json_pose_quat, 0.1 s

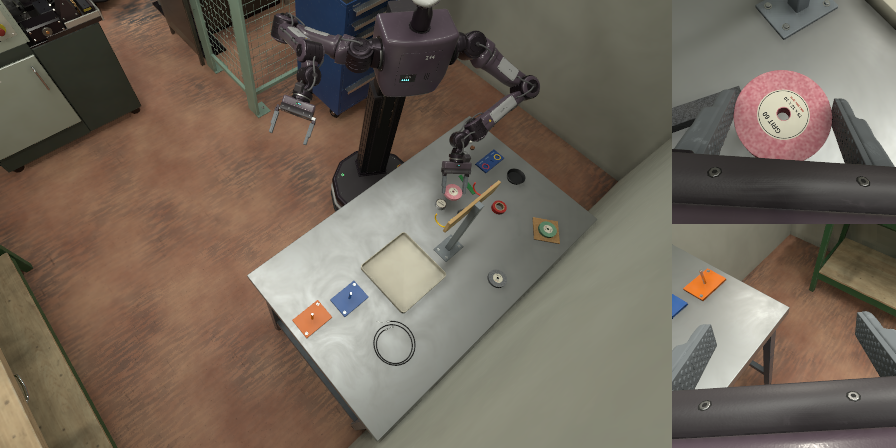R 400 -537 1263, 74 -45 -50, -43 -89 15, 110. L 514 124 935, 73 -14 -67, -18 -98 0, 74. Base. Camera 1304 -603 2352, -45 13 -89, 18 98 5
{"right": {"position": [0.400, -0.537, 1.263], "rotation": [0.176, 0.851, -0.157, 0.468], "gripper": 0.110}, "left": {"position": [0.514, 0.124, 0.935], "rotation": [0.038, 0.910, -0.083, 0.405], "gripper": 0.074}, "base": [0.000, 0.000, 0.000]}

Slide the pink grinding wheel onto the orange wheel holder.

{"left": {"position": [0.541, 0.136, 0.945], "rotation": [0.027, 0.912, -0.059, 0.405], "gripper": 0.060}}
